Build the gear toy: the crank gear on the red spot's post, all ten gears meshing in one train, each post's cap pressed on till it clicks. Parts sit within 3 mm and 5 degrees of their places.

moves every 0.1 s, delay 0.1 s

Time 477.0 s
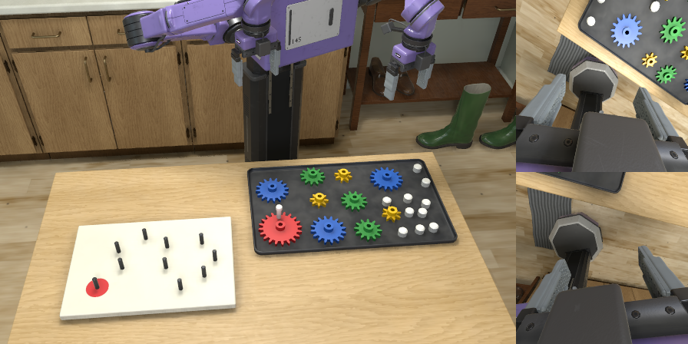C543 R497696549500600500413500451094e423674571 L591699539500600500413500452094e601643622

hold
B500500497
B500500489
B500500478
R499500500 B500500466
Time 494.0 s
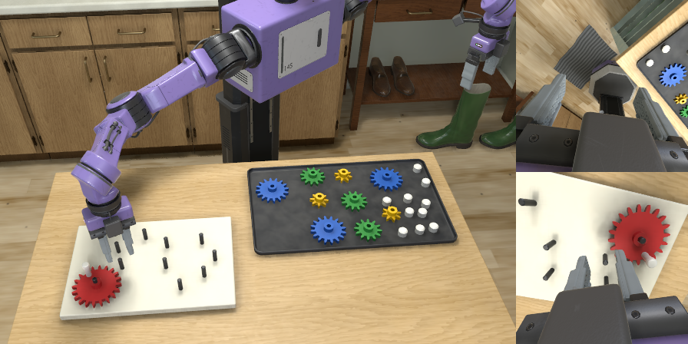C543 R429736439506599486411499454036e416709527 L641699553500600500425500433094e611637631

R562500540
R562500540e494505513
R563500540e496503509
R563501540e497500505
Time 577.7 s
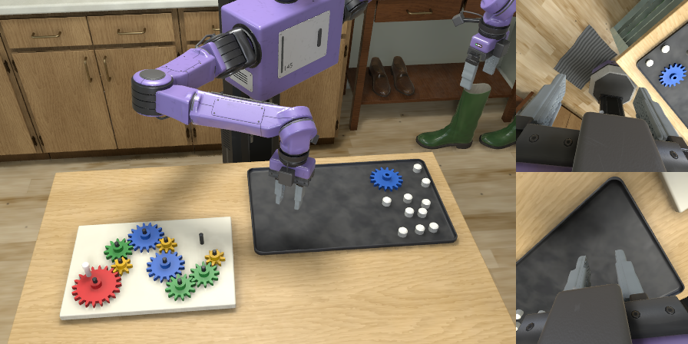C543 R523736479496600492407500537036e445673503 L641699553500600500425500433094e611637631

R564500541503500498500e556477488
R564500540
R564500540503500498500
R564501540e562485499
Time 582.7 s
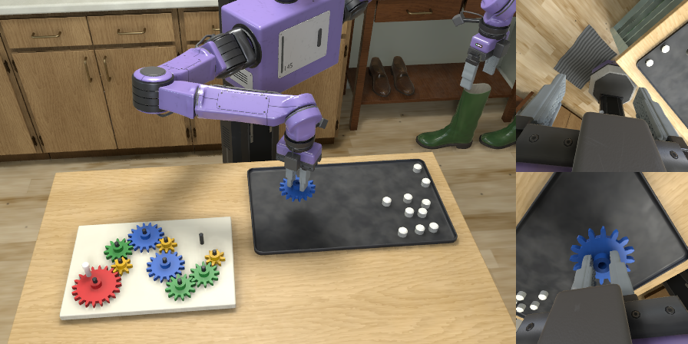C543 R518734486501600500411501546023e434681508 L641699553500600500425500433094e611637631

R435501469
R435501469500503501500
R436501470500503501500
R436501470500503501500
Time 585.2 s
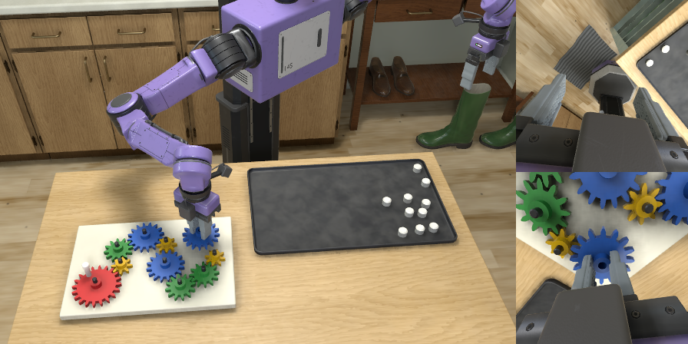C543 R466746460500600500416500554023e417709526 L641699553500600500425500433094e611637631

R500507500
R500508501
R500507501
R500507500
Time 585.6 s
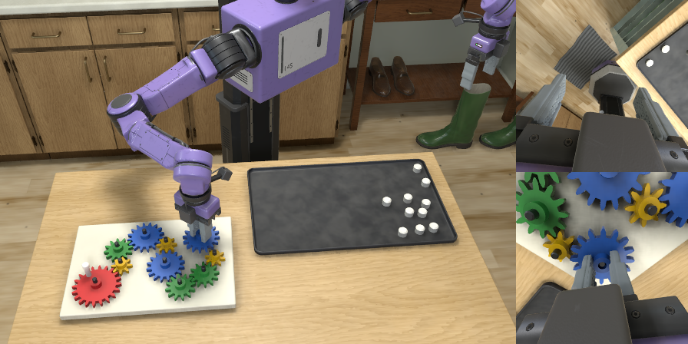C543 R465748460500600500416500554023e417709527 L641699553500600500425500433094e611637631

R500507500
R500507500
R500508500
R500506500
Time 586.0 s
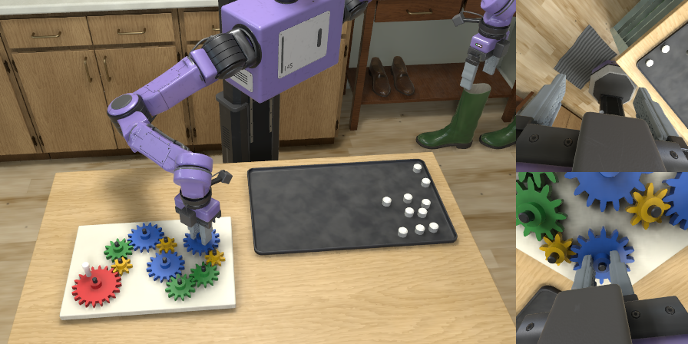C543 R465751460500600500416500554023e417710527 L641699553500600500425500433094e611637631

hold
hold
R500500501500500500510
hold
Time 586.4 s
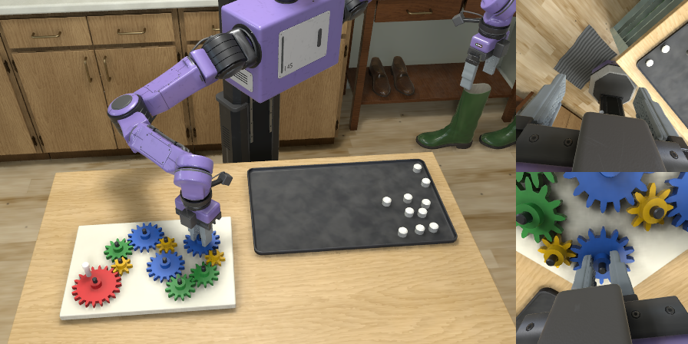C543 R466752460500600500416500554032e417710527 L641699553500600500425500433094e611637631

hold
R500495500
R500488500
R506475502
R515463504
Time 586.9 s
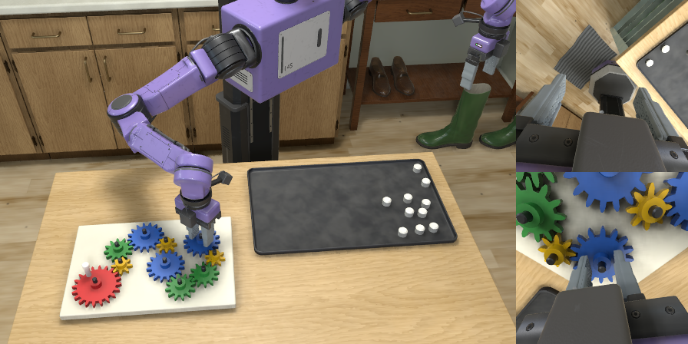C543 R465750460500600500416500554033e417709527 L641699553500600500425500433094e611637631

R530460509
R545466514
R558479518
R565490521
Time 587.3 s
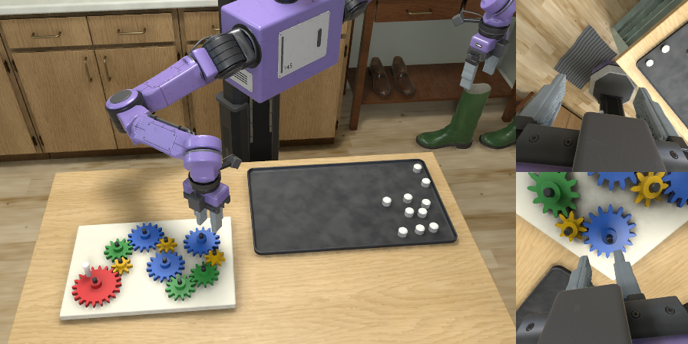C543 R475738463500600500416500554033e419700521 L641699553500600500425500433094e611637631

R567496522
R567499522
R568500522
R568500521
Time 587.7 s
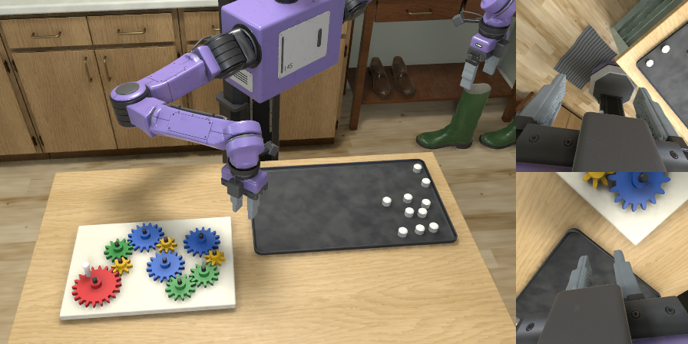C543 R497736470499600500416499554033e427688512 L641699553500600500425500433094e611637631

R568500521e543454475
R568500521e547456478
R568500521e553460480
R568500521e557467483
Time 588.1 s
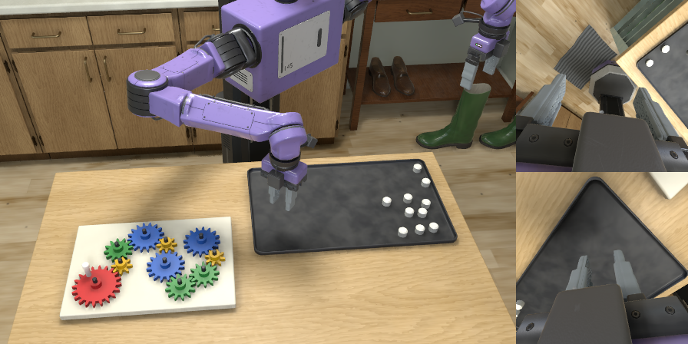C543 R519736477499600500416499554033e443673504 L641699553500600500425500433094e611637631

R568500521e560473486
R569500521e562478489
R569499521e563482493
R569499521e564486497
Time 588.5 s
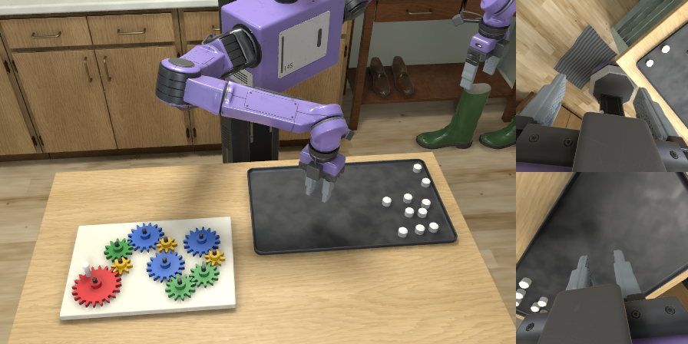C543 R541736485499600500416499554033e463665500 L641699553500600500425500433094e611637631

R569499521e564490501
R568500521e564494504
R567505521e564500507
R566512520e563506509
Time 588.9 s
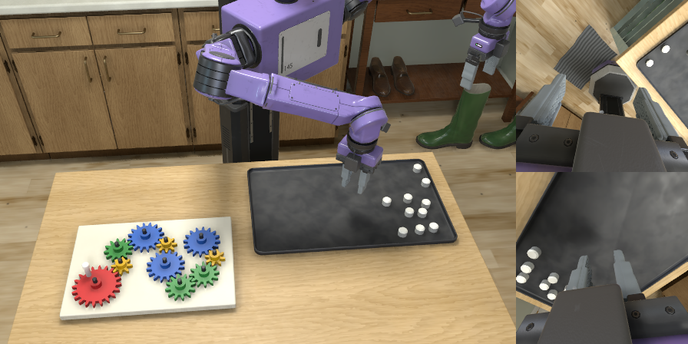C543 R563736492499600500416499554033e485662501 L641699553500600500425500433094e611637631

R556523517e556513509
R543534513e543519506
R526537507e527520503
R512533502
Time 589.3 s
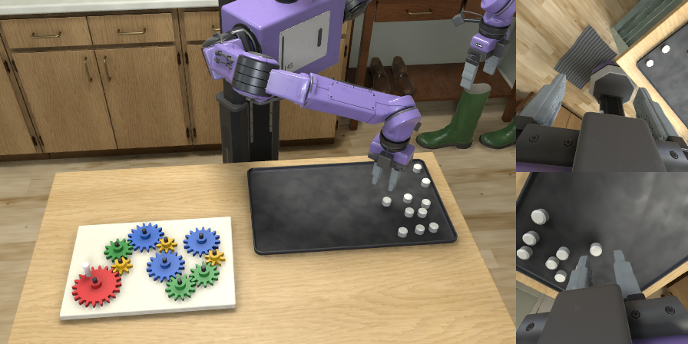C543 R581744498499600500416499554033e501667504 L641699553500600500425500433094e611637631

R504522499
hold
hold
hold
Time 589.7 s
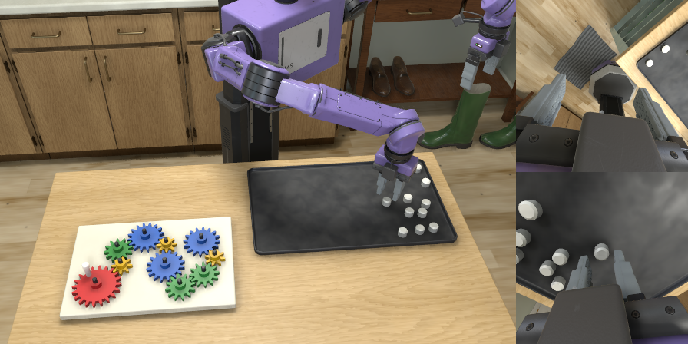C543 R583751498500600500416500554033e503670504 L641699553500600500425500433094e611637631

R500500500
R499503499
R499507499
R499513500
R500516500
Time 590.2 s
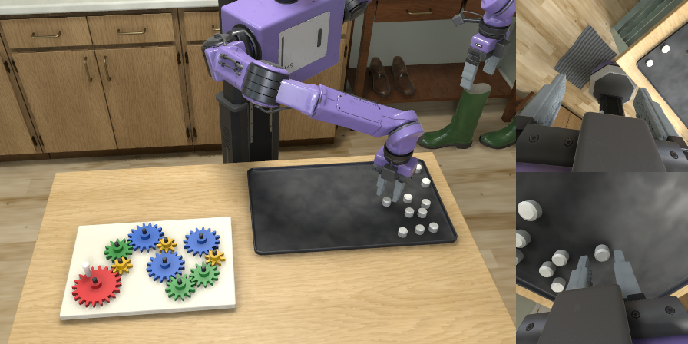C543 R582752498500600500416500554033e503671504 L641699553500600500425500433094e611637631

R500515500
R500513500
hold
hold
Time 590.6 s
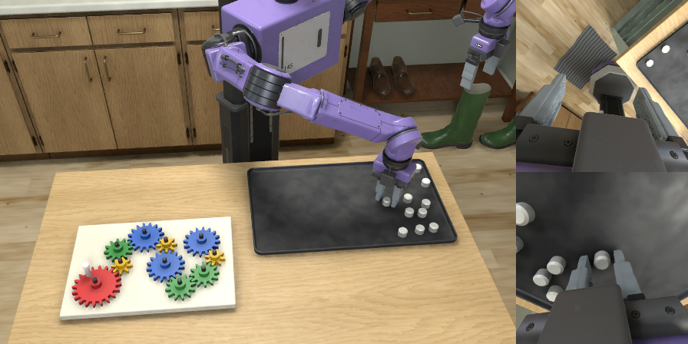C543 R582757498500600500416500554033e504673503 L641699553500600500425500433094e611637631

hold
R499500500500500500467
hold
hold
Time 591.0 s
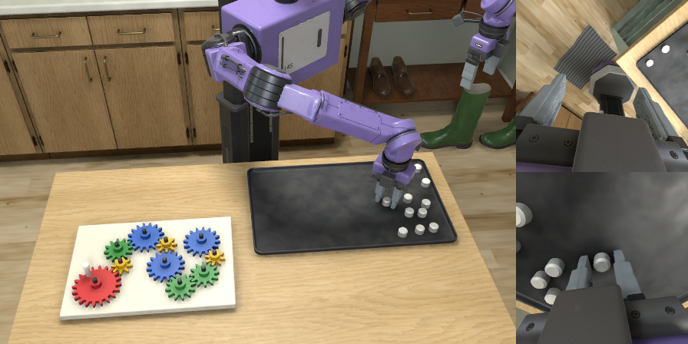C543 R582758498500600500416500554021e504673503 L641699553500600500425500433094e611637631

hold
R500498500
R500492500e497499499
R500483500e495495499
R497467499e490486500
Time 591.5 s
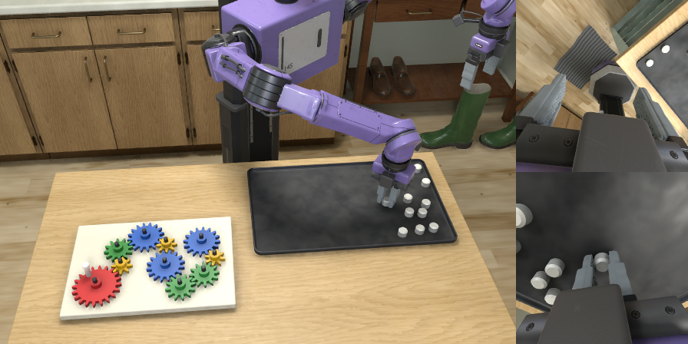C543 R582757498500600500416500554021e503672503 L641699553500600500425500433094e611637631

R491455497e484478501
R478449493e472474499
R463453489e458476496
R448467484e446483493
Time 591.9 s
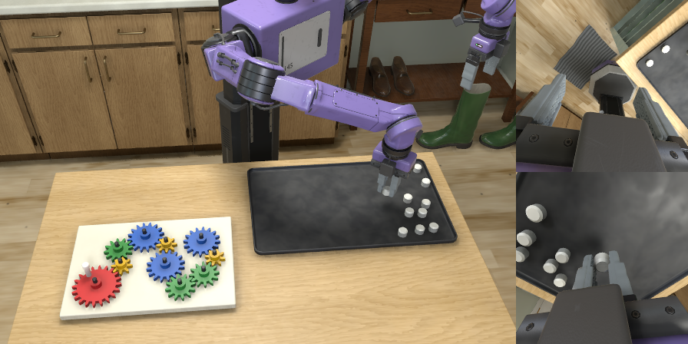C543 R577741496501600500416501554021e495665503 L641699553500600500425500433094e611637631

R439481481e439491492
R434493479e436499493
R432498479e435505495
R432500480e435509499
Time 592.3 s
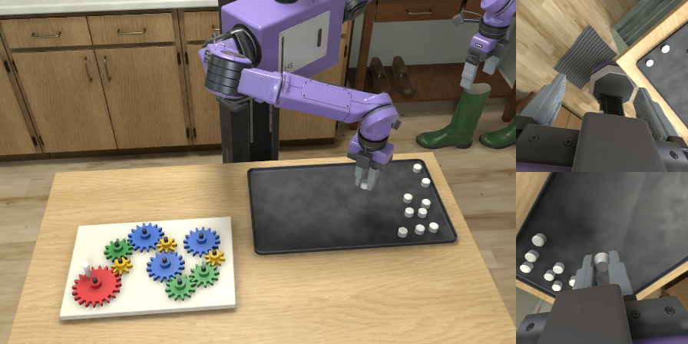C543 R560736490501600500416501554021e475663500 L641699553500600500425500433094e611637631

R432501480e435513503
R432501480e436517507
R431501479e438522510
R432501479e439525514
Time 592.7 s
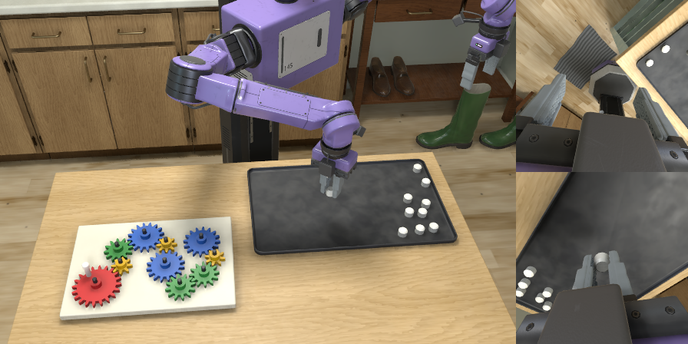C543 R538736483501600500416501554021e453668501 L641699553500600500425500433094e611637631

R432501479e442531517
R432501479
R432501479
R431502479
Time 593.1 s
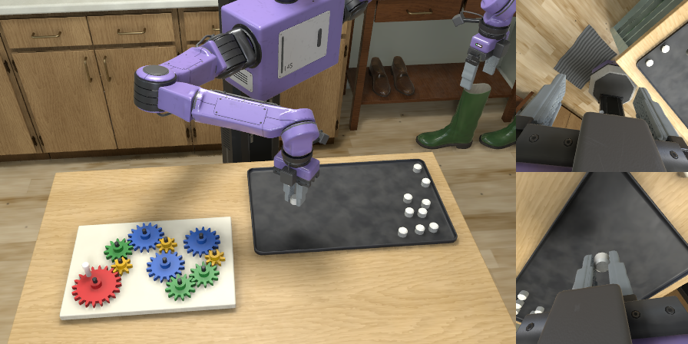C543 R516736476501600500416501554021e435679507 L641699553500600500425500433094e611637631

R432502480
R431502480
R432501479
R432502479
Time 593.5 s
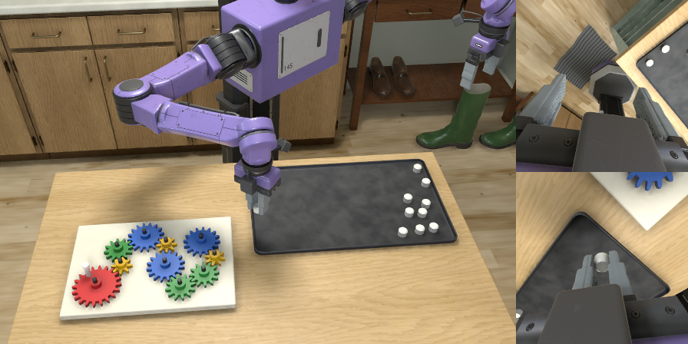C543 R494736469501600500416501554021e423695516 L641699553500600500425500433094e611637631

R433504480
R438510482
R446515484
R463519489
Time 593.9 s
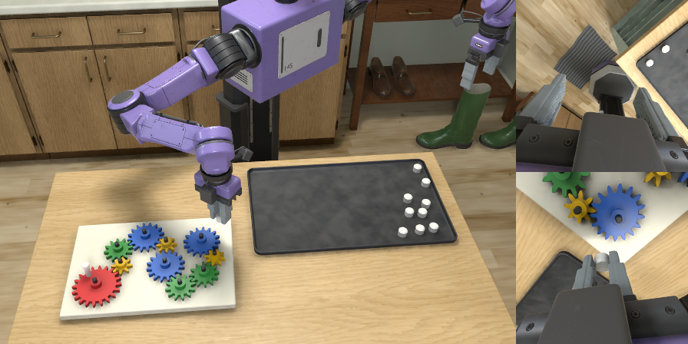C543 R473737463501600500416501554021e418706524 L641699553500600500425500433094e611637631

R479519494
R492514498
hold
R499502500
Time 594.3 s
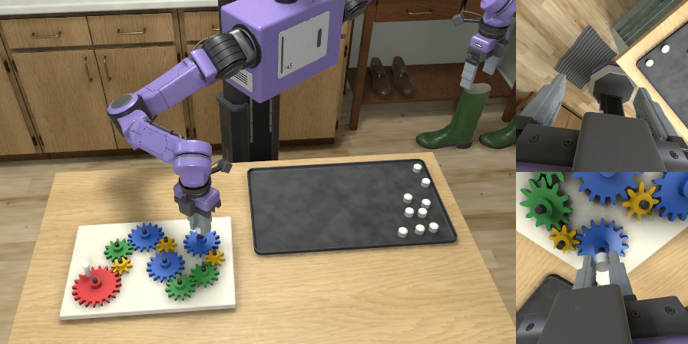C543 R466743460500600500416500554021e417709526 L641699553500600500425500433094e611637631

hold
hold
R500500500
hold
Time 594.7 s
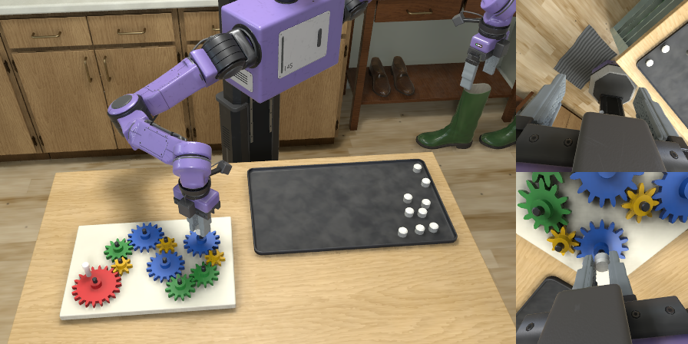C543 R465743460500600500416500554021e417709526 L641699553500600500425500433094e611637631

R501503500
R501505500
R500508500
R500509500
R500510500
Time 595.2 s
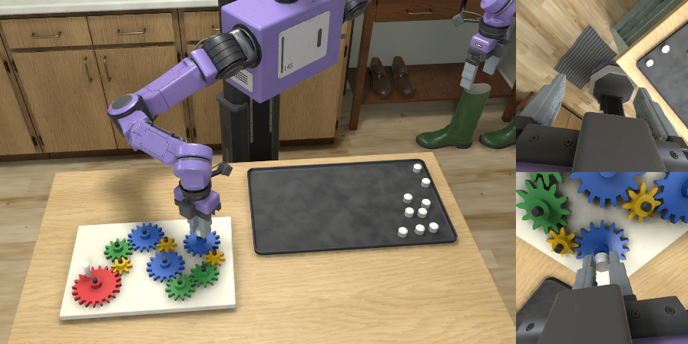C543 R466745460500600500416500554021e417710526 L641699553500600500425500433094e611637631

R500511500
R500511500
R500510500
hold
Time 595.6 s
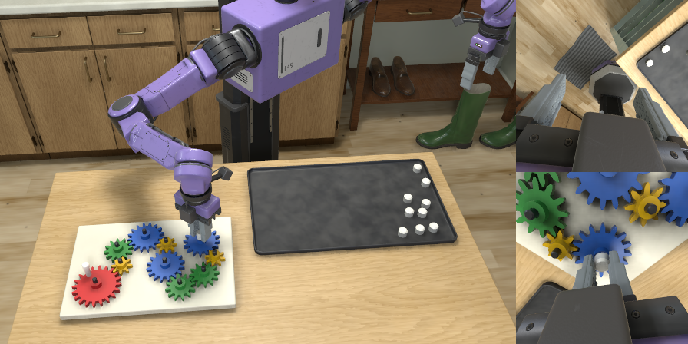C543 R466748460500600500416500554021e417711526 L641699553500600500425500433094e611637631

hold
hold
R500503500
R500499501
R500498501
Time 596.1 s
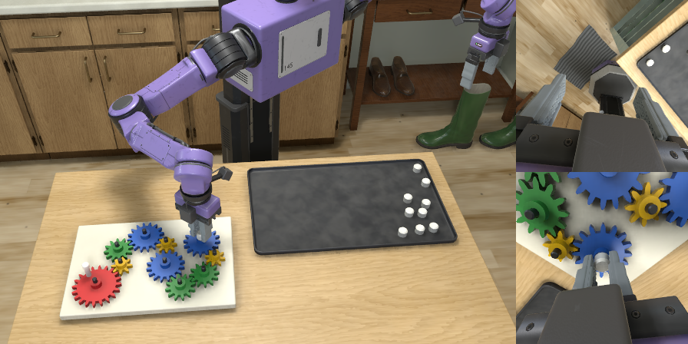C543 R466748460500600500416500554021e417711526 L641699553500600500425500433094e611637631

hold
hold
hold
hold
R500498501500500500512
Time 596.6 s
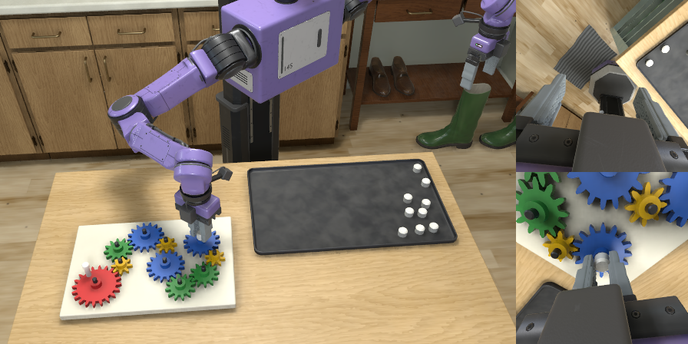C543 R466748460500600500416500554021e417711527 L641699552500600500425500433094e611637631

hold
hold
hold
R500500499
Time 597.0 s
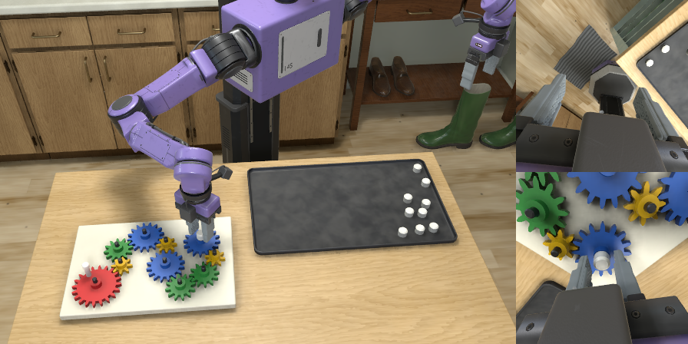C543 R466747460500600500416500554033e417711527 L641699553500600500425500433094e611637631

R500493500
R503484501
R514474505
R529469509
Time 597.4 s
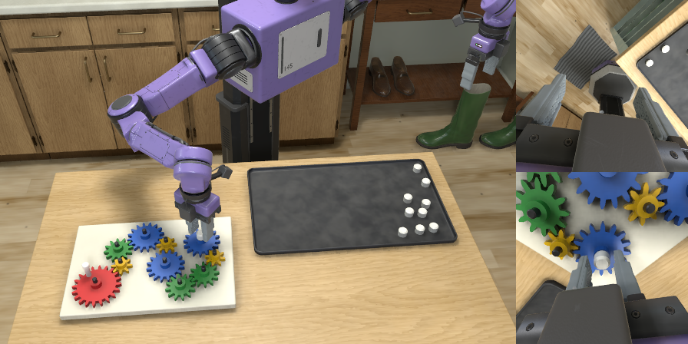C543 R466745460500600500416500554033e417709526 L641699553500600500425500433094e611637631

R546474514
R558482517
R565492519
R567497520
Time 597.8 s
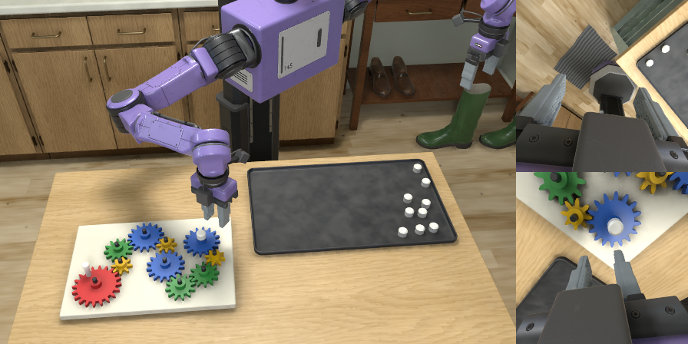C543 R480736465500600500416500554033e421698519 L641699553500600500425500433094e611637631

R568499521
R568500521
R568500521
R568500521
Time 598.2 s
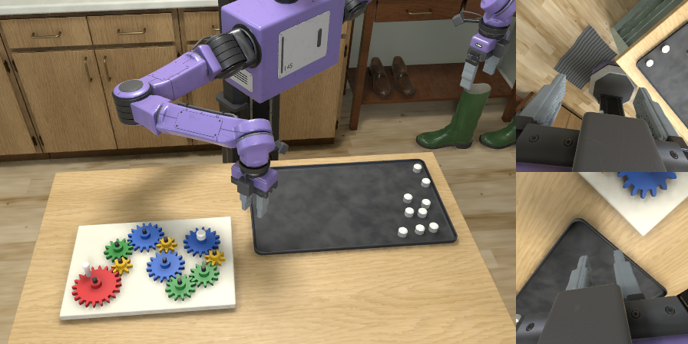C543 R502736472499600500416499554033e430684510 L641699553500600500425500433094e611637631

R568500520
R569500520
R569499520
R569499521
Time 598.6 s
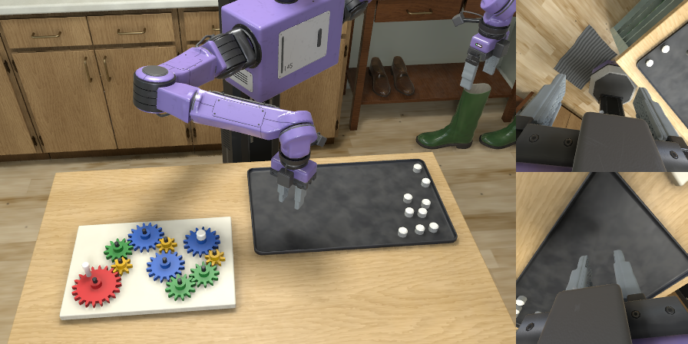C543 R524736478499600500416499554033e448670503 L641699553500600500425500433094e611637631

R568499521
R569500520e563483493
R569500520e564488496
R569500520e564493500
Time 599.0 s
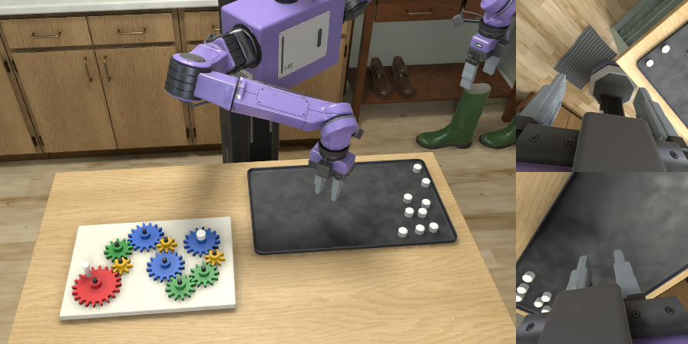C543 R547736485499600500416499554033e469663500 L641699553500600500425500433094e611637631

R569500520e564495504
R569499520e564499508
R569499520e564502512
R568501520e564506516
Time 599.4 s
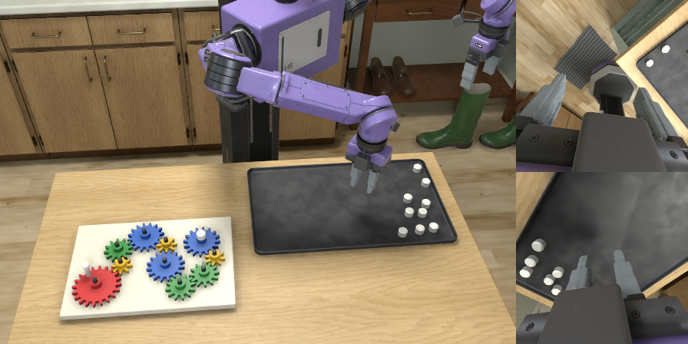C543 R569736492499600500416499554033e491662503 L641699553500600500425500433094e611637631

R567508520e563514518
R563516518
R550528515
R535536510
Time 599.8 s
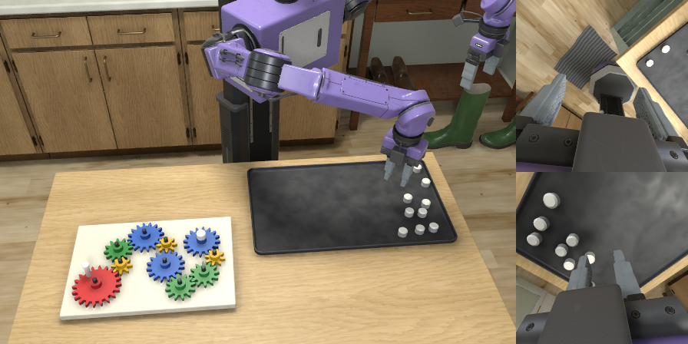C543 R590739499499600500416499554033e511667509 L641699553500600500425500433094e611637631

R519535505
R509528501
R503517498
hold
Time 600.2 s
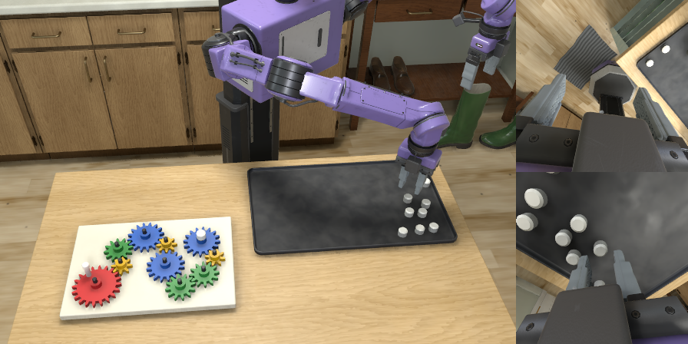C543 R597750502499600500416499554033e517673511 L641699553500600500425500433094e611637631

hold
R500500500
hold
hold
R499503499
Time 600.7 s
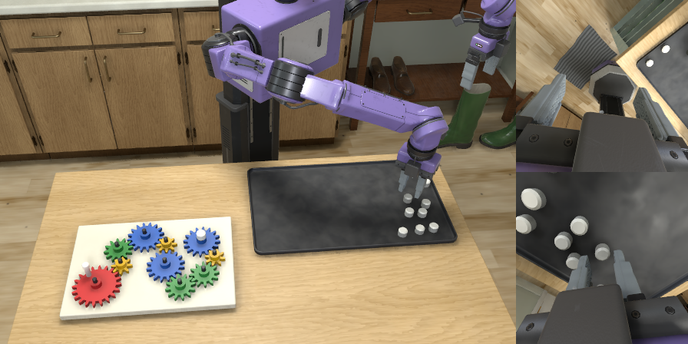C543 R597751501500600500416500554033e517673511 L641699553500600500425500433094e611637631

R499507499
R498513500e499508497
R499516500e500511497
R499515500
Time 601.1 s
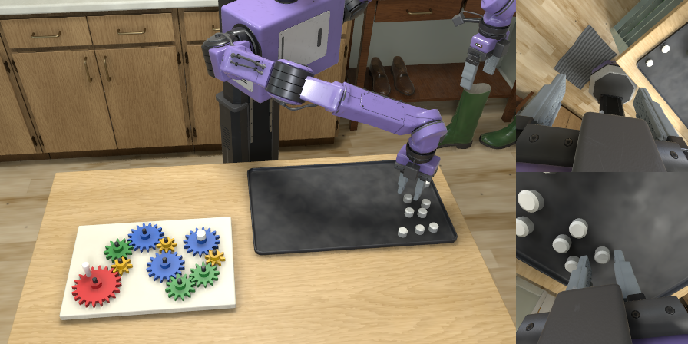C543 R597754501500600500416500554033e517675510 L641699553500600500425500433094e611637631

R500512500
R500507500
hold
hold
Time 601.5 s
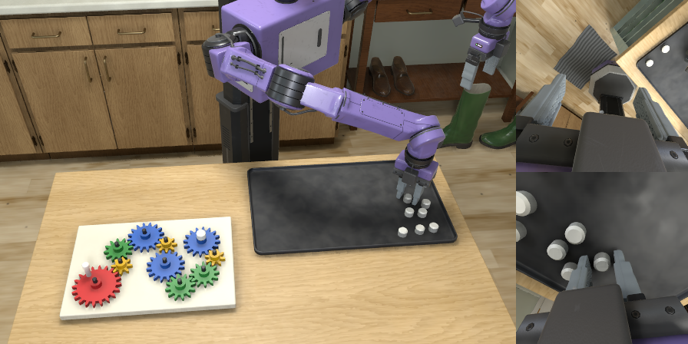C543 R597758501500600500416500554033e517677510 L641699553500600500425500433094e611637631

R499500500500500500467
hold
hold
R500500500
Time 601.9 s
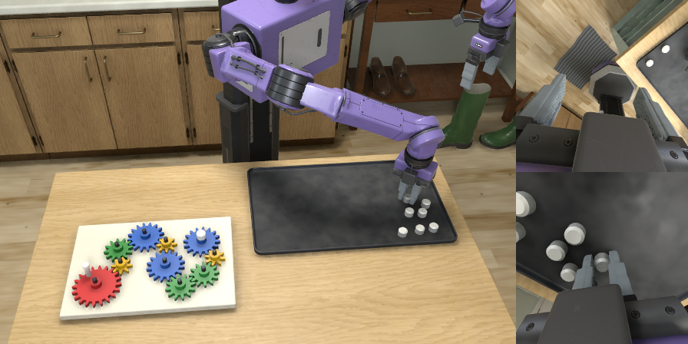C543 R597758501500600500416500554021e517677510 L641699553500600500425500433094e611637631

R500499500
R500493500
R500484500
R497468499
R491454498e486475498
R477449495e472470492
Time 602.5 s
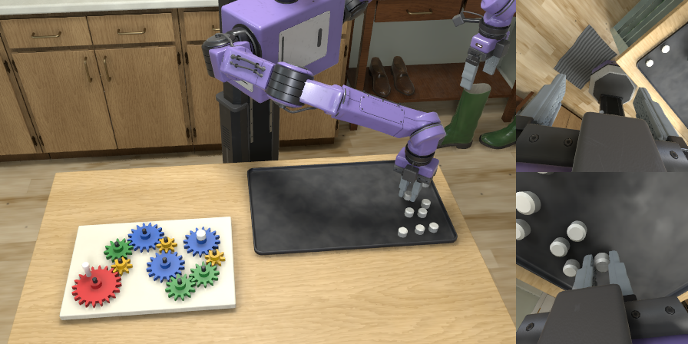C543 R596752501500600500416500554021e515672510 L641699553500600500425500433094e611637631

R462452493e459470487
R447466489e446474483
R437480487
R432492485
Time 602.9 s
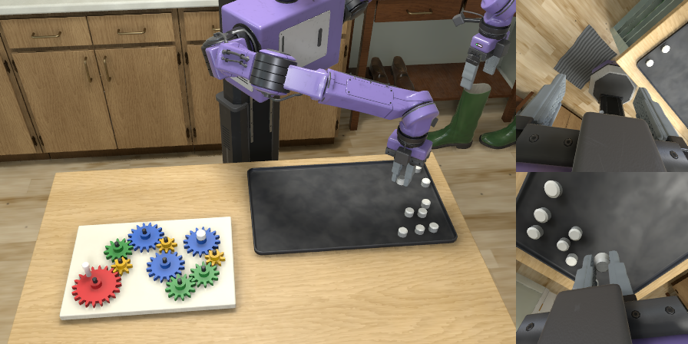C543 R584737498501600499416501554021e499663505 L641699553500600500425500433094e611637631

R430498485e434493487
R430500486e433499490
R430501486e432504493
R430501486e432507497
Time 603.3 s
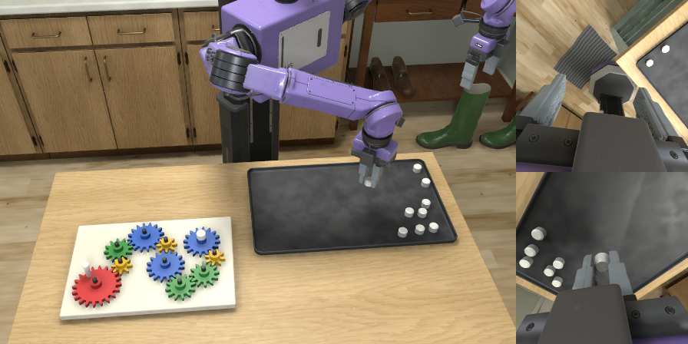C543 R562736493501600500416501554021e477661501 L641699553500600500425500433094e611637631

R430501485e432511501
R430501485e432517505
R430501485
R430501485
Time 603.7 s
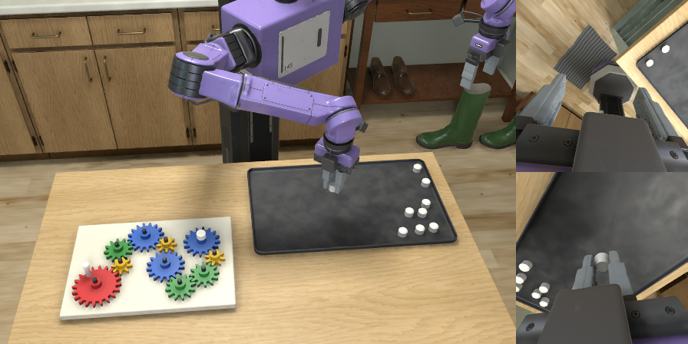C543 R536736487501600500416501554021e454666502 L641699553500600500425500433094e611637631

R429501486
R429501486
R430501486
R430501486
